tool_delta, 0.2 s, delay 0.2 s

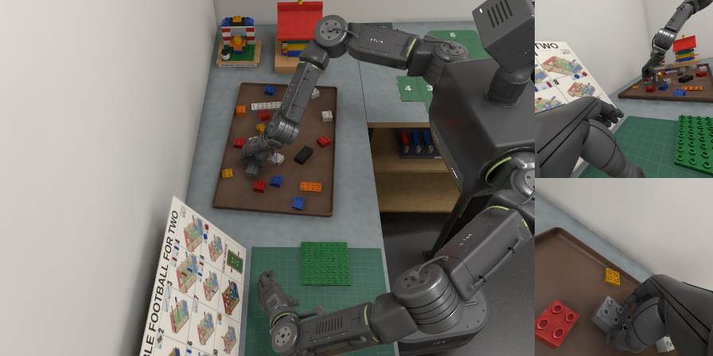R -91 1062 866, 0 100 0, -94 0 34, 17, tips 13 18 105, 13 60 105, 5 36 62, -8 34 56, -18 33 50. L -8 1027 442, 20 81 55, 66 30 -69, 81, tips 13 10 103, 18 -89 104, 3 -90 105, -11 -90 102, -24 -88 86. Base. Camera 1093, -4 79 61, 100 5 0

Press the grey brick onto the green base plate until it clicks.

R543458453500500493483t503531488i505470488m500500497r500500497l501500498 L500500500t500500500i500500500 B500500500
